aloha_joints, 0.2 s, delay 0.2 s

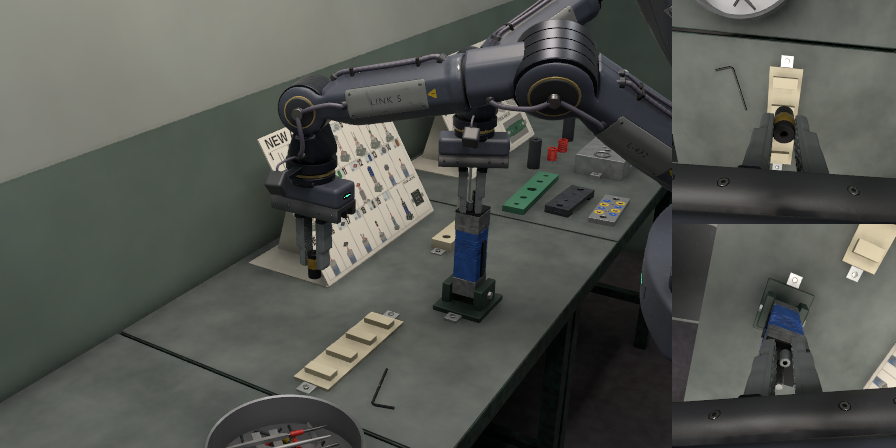R joints -41 51 -7 80 -12 62 -62, 458 79 200, -1 0 -100, 97 26 -1, 14. L joints 16 49 10 51 -28 79 -105, 611 370 210, 0 0 -100, 98 -19 0, 18. Torso joints 541. Base. Camera 179 1306 721, 36 -84 -41, -92 -39 -2
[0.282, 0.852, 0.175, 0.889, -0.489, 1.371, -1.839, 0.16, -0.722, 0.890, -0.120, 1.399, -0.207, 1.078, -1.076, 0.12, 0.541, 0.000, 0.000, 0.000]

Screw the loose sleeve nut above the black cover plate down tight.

[0.282, 0.852, 0.175, 0.889, -0.488, 1.371, -1.840, 0.11, -0.675, 0.881, -0.039, 1.410, -0.278, 1.082, -1.343, 0.00, 0.542, 0.000, 0.000, 0.000]
